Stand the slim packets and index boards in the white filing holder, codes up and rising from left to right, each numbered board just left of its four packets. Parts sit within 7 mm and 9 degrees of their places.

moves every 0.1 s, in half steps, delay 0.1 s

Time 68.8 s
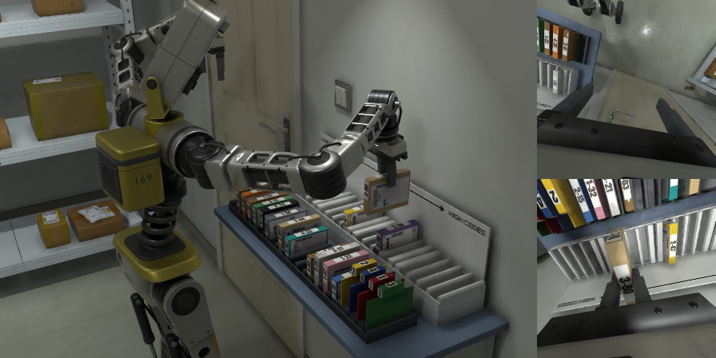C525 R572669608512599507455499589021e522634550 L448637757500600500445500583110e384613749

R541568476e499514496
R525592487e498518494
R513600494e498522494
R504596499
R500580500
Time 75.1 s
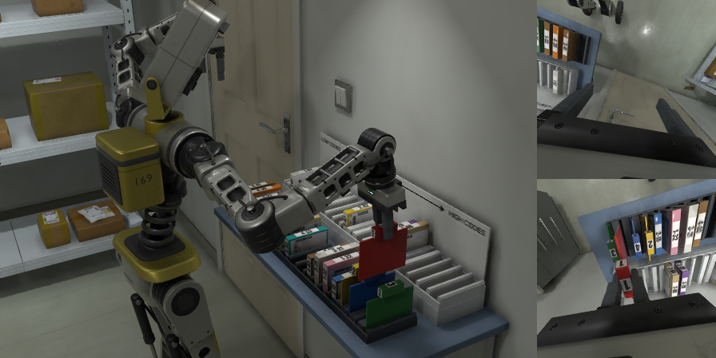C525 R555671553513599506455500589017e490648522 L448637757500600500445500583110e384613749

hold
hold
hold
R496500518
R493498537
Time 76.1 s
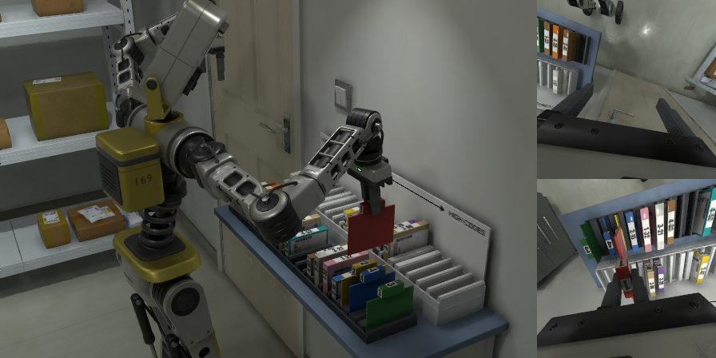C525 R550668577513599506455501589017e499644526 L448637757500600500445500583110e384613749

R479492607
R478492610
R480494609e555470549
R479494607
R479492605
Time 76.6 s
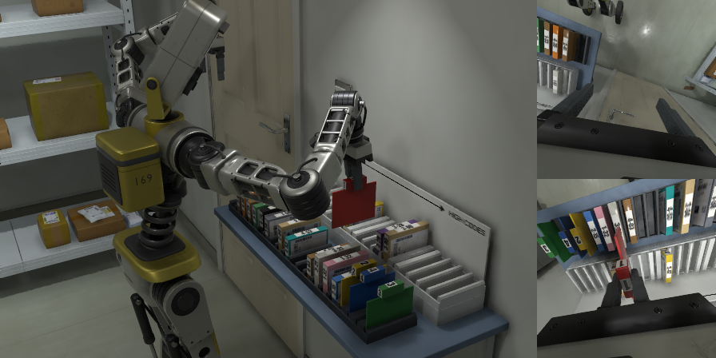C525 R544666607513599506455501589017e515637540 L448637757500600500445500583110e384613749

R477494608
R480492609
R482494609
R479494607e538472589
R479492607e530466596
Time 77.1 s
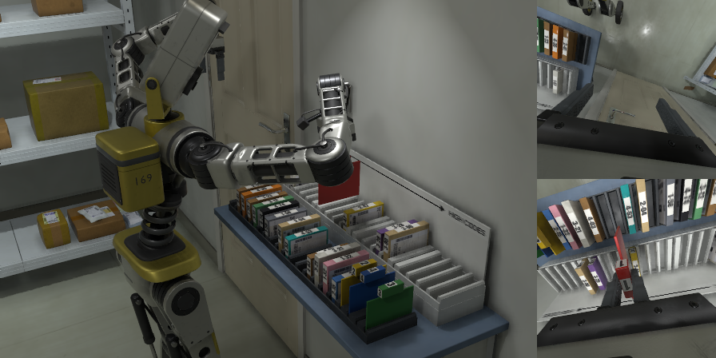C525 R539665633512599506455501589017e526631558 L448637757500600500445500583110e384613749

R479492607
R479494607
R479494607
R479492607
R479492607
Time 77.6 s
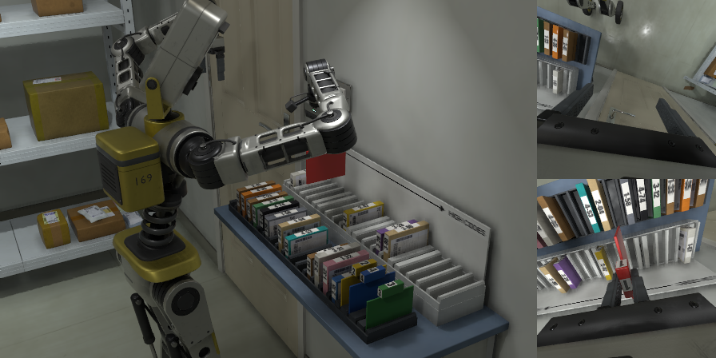C525 R532663665512599506455501589017e531623592 L448637757500600500445500583110e384613749

R479494607e484484604
R479494605e476484597
R479492605e468488604
R479494607e459494602
R481498607e451500602
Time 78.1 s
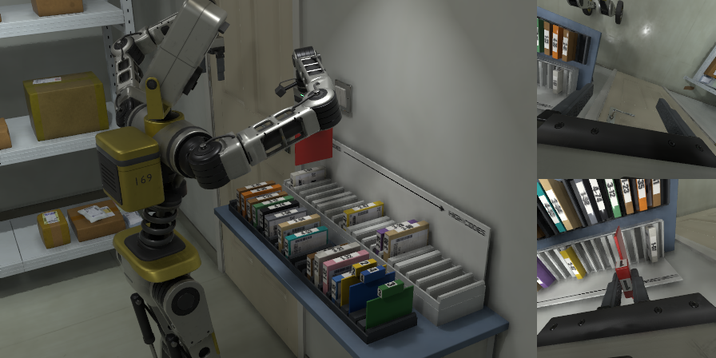C525 R526661691512599505455501589017e526620614 L448637757500600500445500583110e384613749

R482504604e442506600
R482522596e441518590
R485544583e445528579
R491570560e463538555
R496590540e482548534
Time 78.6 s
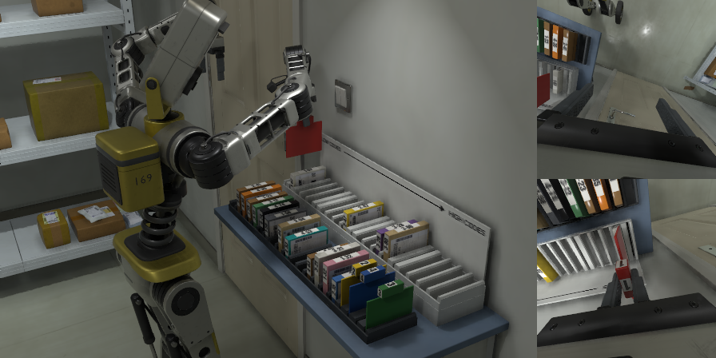C525 R520670718512599506455501589017e509626643 L448637757500600500445500583110e384613749

R499598521e500550515
R500594508e509548502
R502580501e510538497
R502566499
R499544498
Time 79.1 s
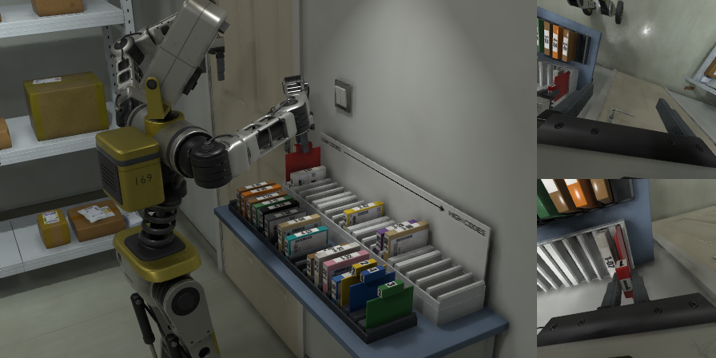C525 R520692721513599506455500589017e509636645 L448637757500600500445500583110e384613749

R500526500
R500512500
hold
hold
R500502500500500500514
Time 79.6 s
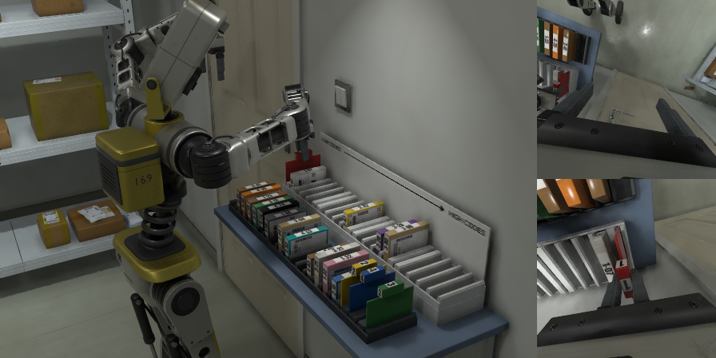C525 R520697721513599506455500589017e510639645 L448637757500600500445500583110e384613749

R500502500500500500508
hold
hold
R500488500
R500470500
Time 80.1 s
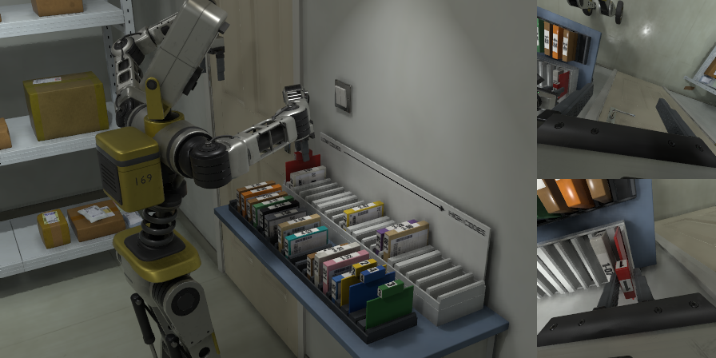C525 R520697721513599506455500589025e510639645 L448637757500600500445500583110e384613749

R499442498
R499416498
R495404495
R486406493
R476432488e497458490
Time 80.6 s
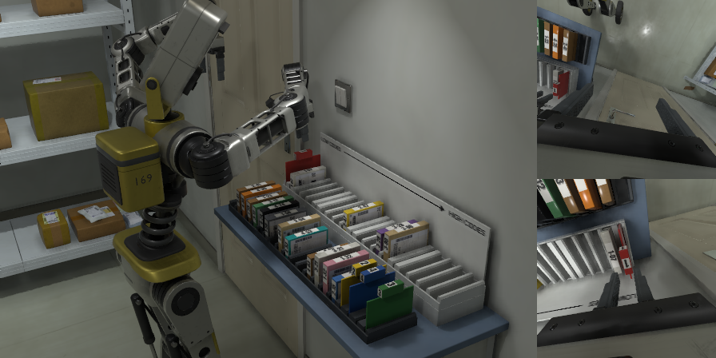C525 R519675720513599506455500589025e508629645 L448637757500600500445500583110e384613749

R466470482e511472478
R455510473500500500503
R441542466
R431560460
R426564458
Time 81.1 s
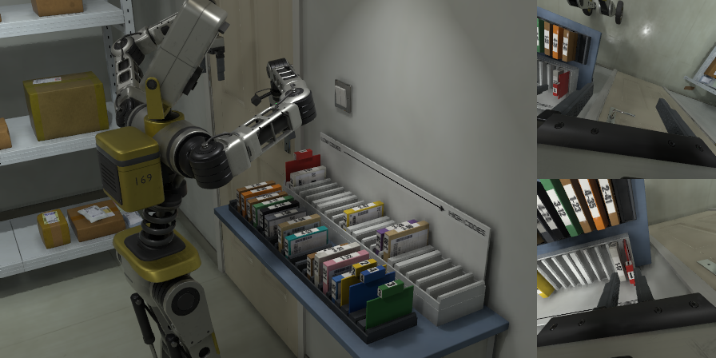C525 R505679712513599507455500589025e515628638 L448637757500600500445500583110e384613749

R426564458e517518485
R426566456e511518493
R426566458e506520498
R432568462
R449564470
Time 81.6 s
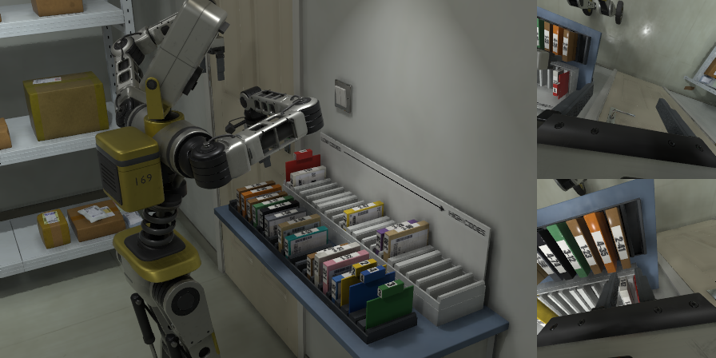C525 R486697700513599507455500589028e517633636 L448637757500600500445500583110e384613749

R473552483
R490534494
R498516499
hold
hold
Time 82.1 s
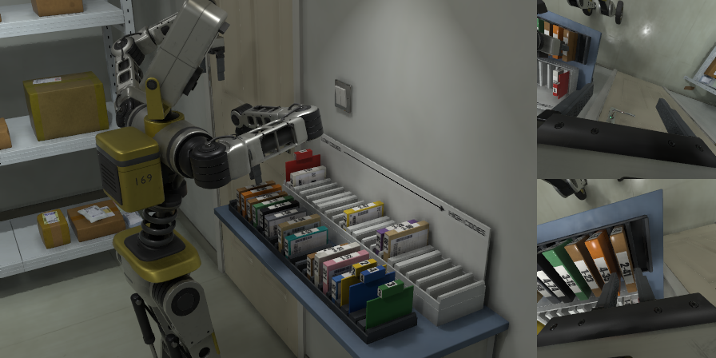C525 R482705698513599506455500589028e517637637 L448637757500600500445500583110e384613749

hold
R500518500
R501538502
R501544502
R500540500
R500526500
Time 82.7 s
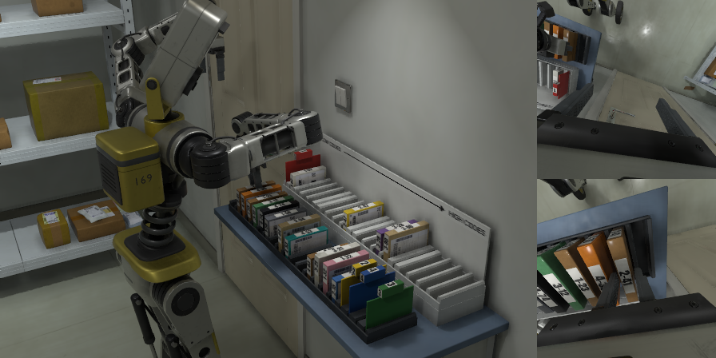C525 R482713698513599506455500589028e517642638 L448637757500600500445500583110e384613749

R500512500
hold
hold
R500500500500500500472
hold
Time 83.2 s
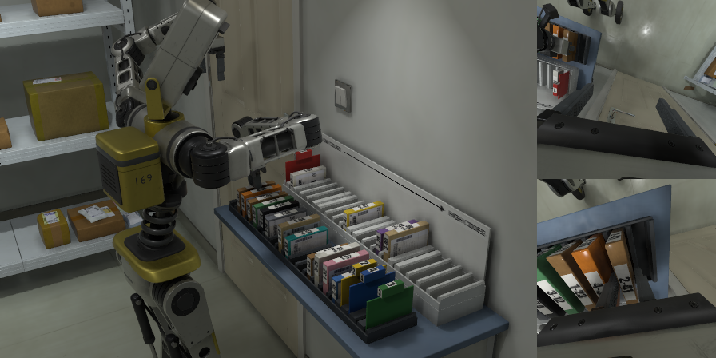C525 R482715698513599506455500589021e517643638 L448637757500600500445500583110e384613749

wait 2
R500496500
R500482500e501486498
R500460500e503472495
R500434500e502460493
R500412500e502454491
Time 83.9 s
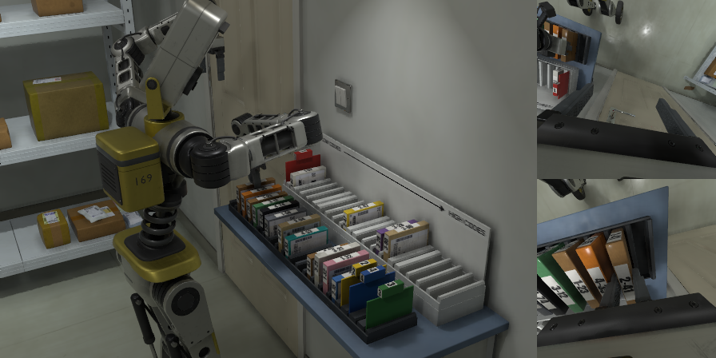C525 R482711698513599507455500589021e517640638 L448637757500600500445500583110e384613749

R500402500e499448490
R500404500
R500426500
R500450500
R500474500
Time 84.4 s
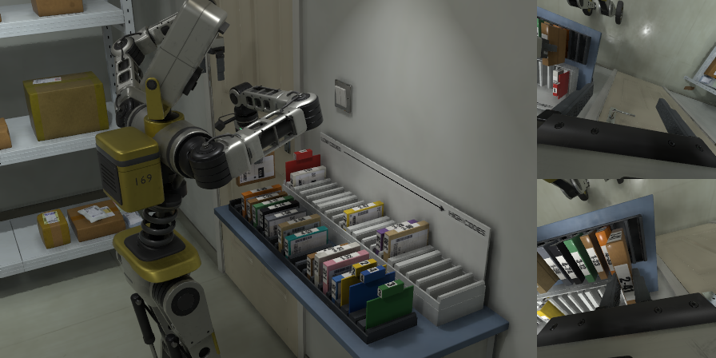C525 R482686698513599506455500589021e517627635 L448637757500600500445500583110e384613749

hold
hold
hold
R514498492
R530496482
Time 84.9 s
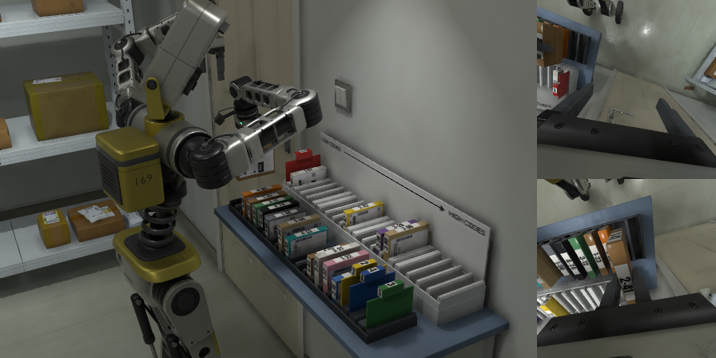C525 R482684698513599506455500589021e516627635 L448637757500600500445500583110e384613749

R553492467
R572490454
R583488447e541498423
R586488444e536498420
R588486443e530498419
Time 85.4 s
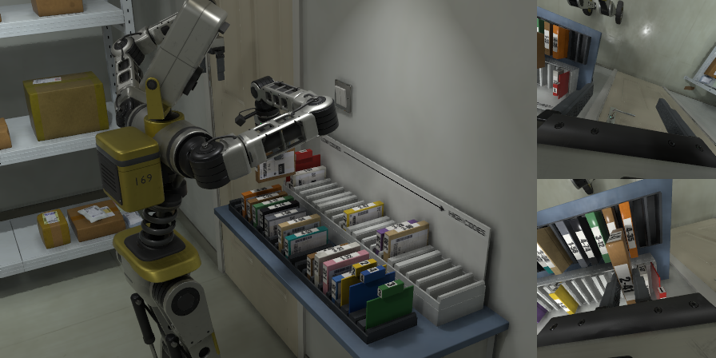C525 R500681687512599507455499589021e525627621 L448637757500600500445500583110e384613749

R589488445e524500421
R589488445
R586488444
R586486444
R589486445
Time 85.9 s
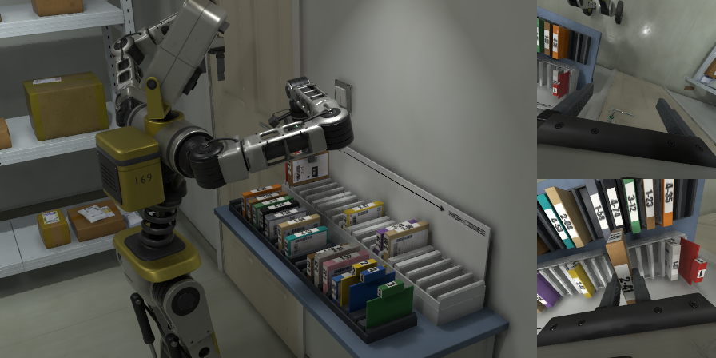C525 R526678670512599507455500589021e532628596 L448637757500600500445500583110e384613749

R589486445
R587488446e499500449
R582498449
R572512454
R555544465
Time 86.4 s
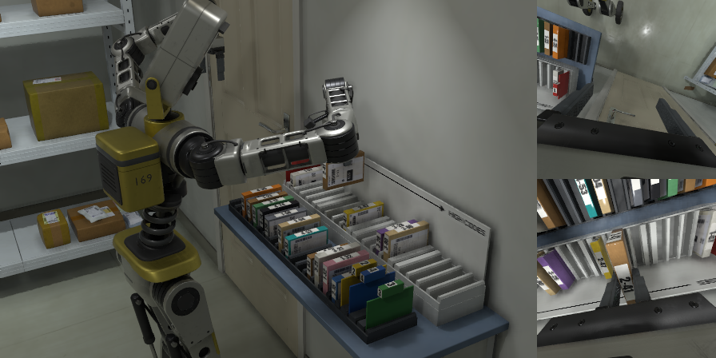C525 R549677657512599507455500589021e533630582 L448637757500600500445500583110e384613749

R537572478
R520586488
R507588496e503532495
R500578500e502526499
R498564501e502524499
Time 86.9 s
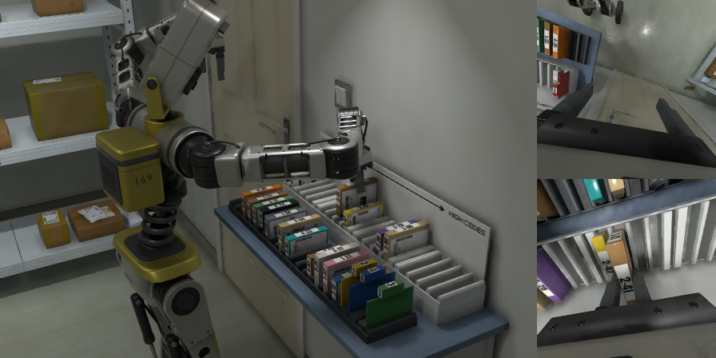C525 R555698653513599506455500589021e534639579 L448637757500600500445500583110e384613749

R498544501e501516504
R500526500
R500510500
hold
hold
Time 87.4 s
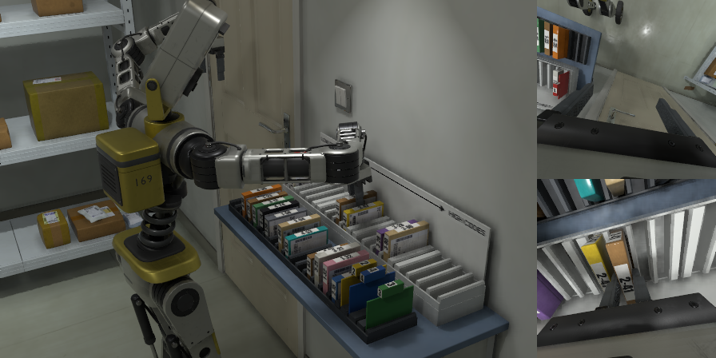C525 R554705653513599507455500589021e534642580 L448637757500600500445500583110e384614749

hold
R500502500500500500514
R500502500500500500504
hold
hold
R500490500
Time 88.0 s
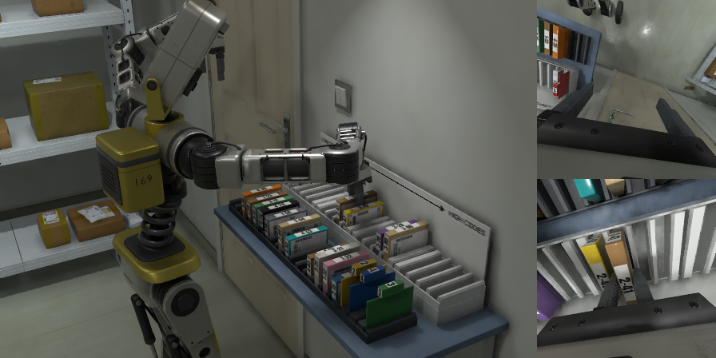C525 R554705653513599507455500589025e534642580 L448637757500600500445500583110e384614749

R500470500
R498444499
R496418499
R488414495
R475428490
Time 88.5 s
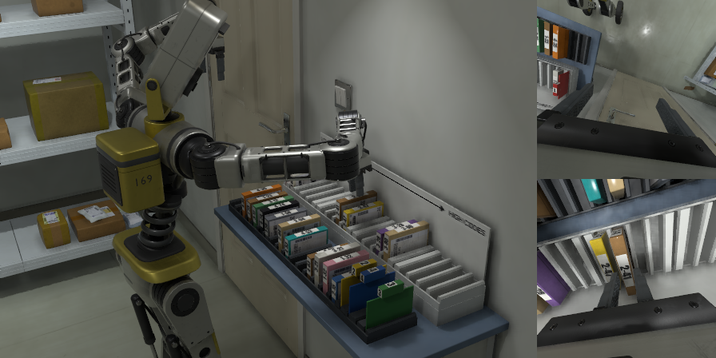C525 R554694653513599507455500589025e533638579 L448637757500600500445500583110e384614749

R458458484
R442494478e493488475
R428522472498500501504
R417536468
R410542466
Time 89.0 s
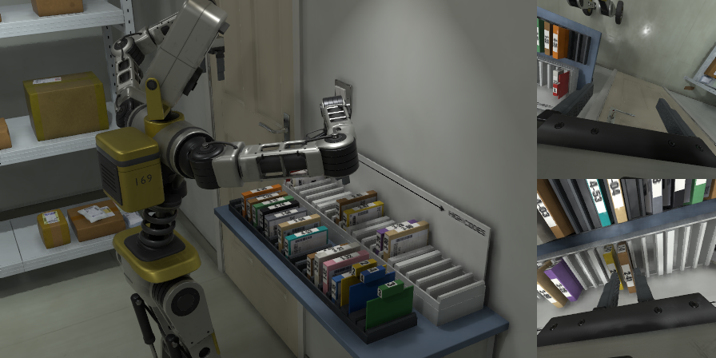C525 R539687647513599506455500589029e531635571 L448637757500600500445500583110e384613749

R410542464
R412544466
R417548468
R437548475501500502500
R465542487e499512498
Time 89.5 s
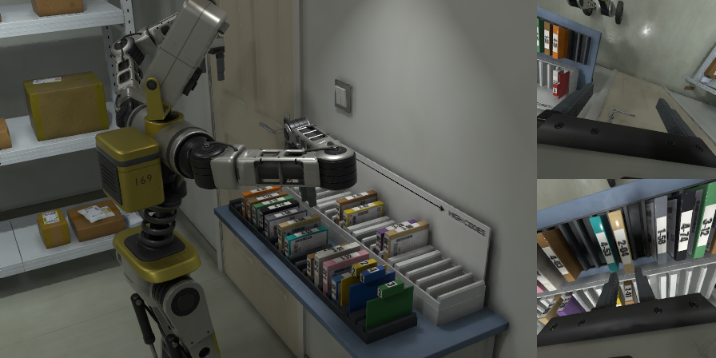C525 R518698639513599506455500589029e530639566 L448637757500600500445500583110e384613749

R488530495
R498514501
hold
hold
hold
R500522500
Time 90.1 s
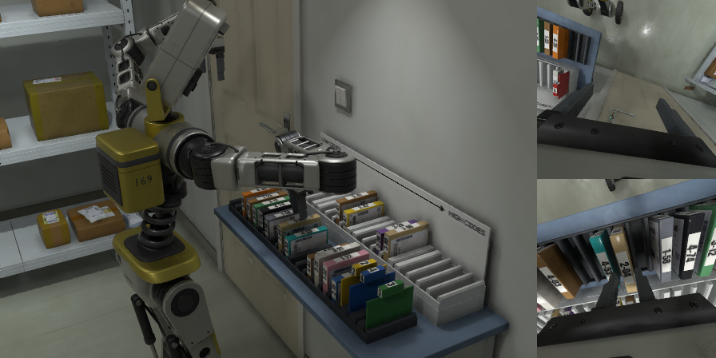C525 R513704637512599506455500589029e530641566 L448637757500600500445500583110e384614749

R500542500
R502550499
R502544499
R500530500
R500512500
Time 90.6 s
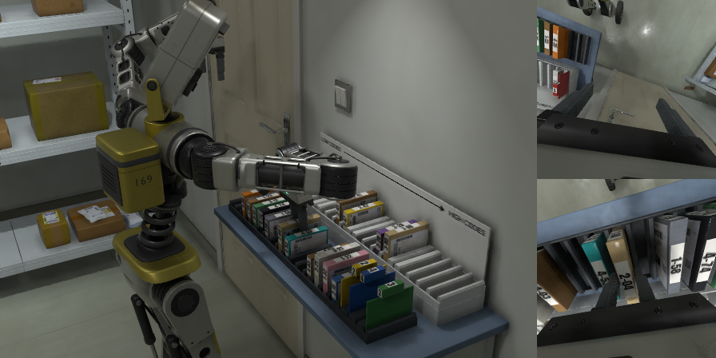C525 R513715637512599506455500589029e531646567 L448637757500600500445500583110e384614749

R500504500
hold
hold
R500498500500500500471
hold
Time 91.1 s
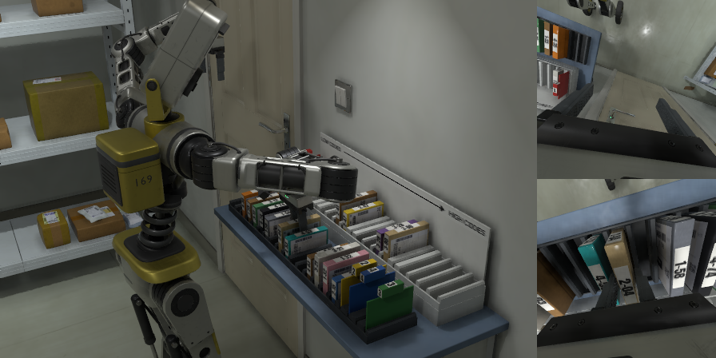C525 R513716637512599506455500589029e531647567 L448637757500600500445500583110e384614749

hold
hold
R500496500
R500480500
R500456500
R500428500
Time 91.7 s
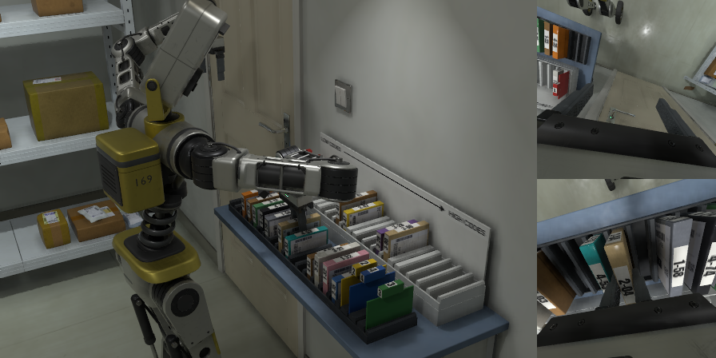C525 R513712637512599506455500589021e531645566 L448637757500600500445500583110e384614749

R500410500e497456495
R500420500e497456495
R500446500
R500474500
hold
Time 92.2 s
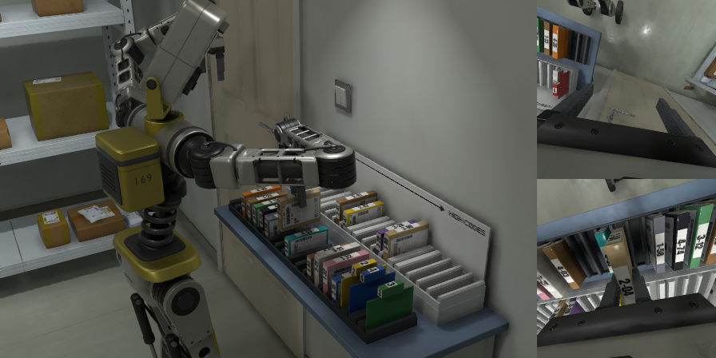C525 R513695637512599506455500589021e530637565 L448637757500600500445500583110e384614749

hold
hold
R509494510
R520488521
R538480540
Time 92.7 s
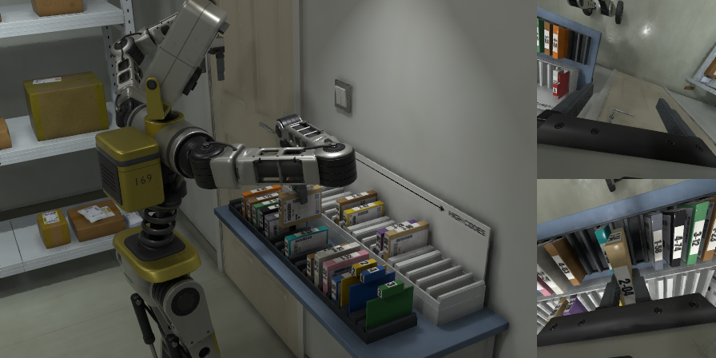C525 R515692639512599506455500589021e530636567 L448637757500600500445500583110e384613749

R554474554
R563470564
R566468567
R566468567
R566468567e505484559
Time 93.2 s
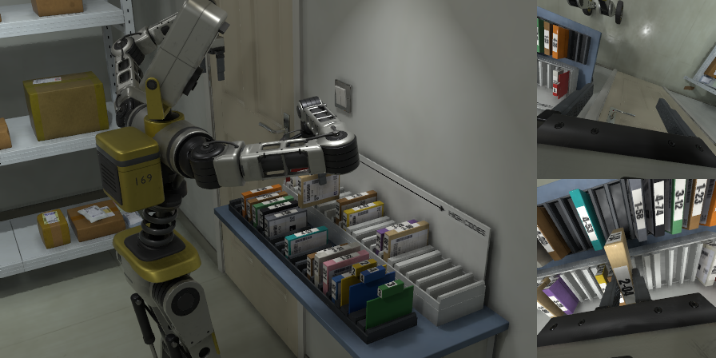C525 R531685656512599506455500589021e533633581 L448637757500600500445500583110e384613749

R563476564e502482562
R559488559
R547516545
R531546531
R517570516
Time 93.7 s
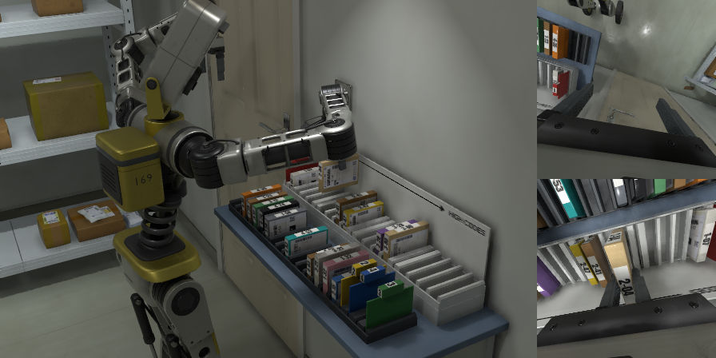C525 R544684669512599506455500589021e533632593 L448637757500600500445500583110e384613749

R506580507
R502576499
R499564498
R500544500e501516502
R500526500e500504500
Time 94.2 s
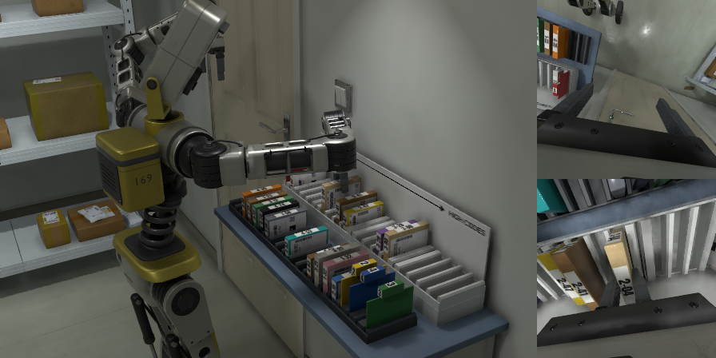C525 R546704671512599506455500589021e534642596 L448637757500600500445500583110e384613749

R500512500
hold
hold
hold
R500502500500500500515
R500502500500500500504
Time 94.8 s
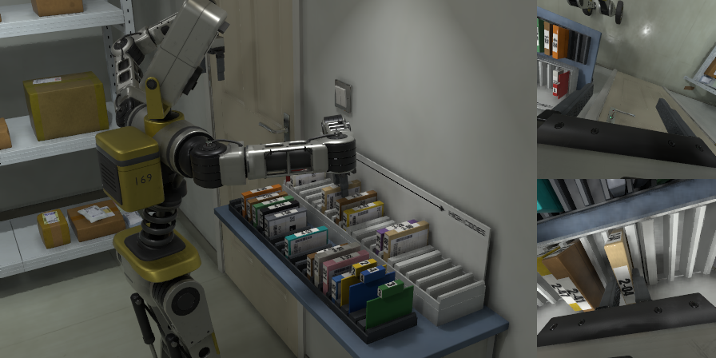C525 R546706671512599506455500589025e534642596 L448637757500600500445500583110e384613749

hold
hold
R500488500
R500472500
R498446501
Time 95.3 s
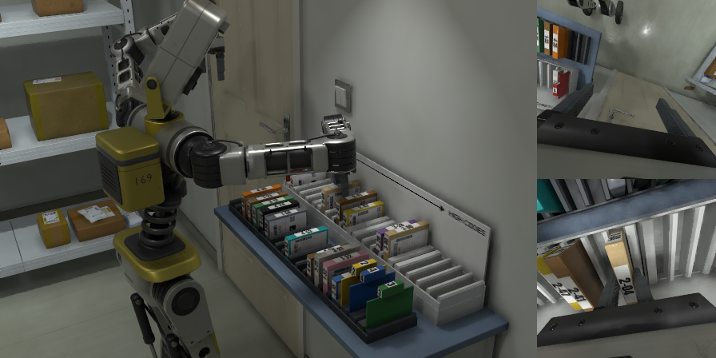C525 R546704671512599506455500589025e534642596 L448637757500600500445500583110e384613749

R498420499
R491408496
R481408493
R465424487e494460487
R447448479e495468481
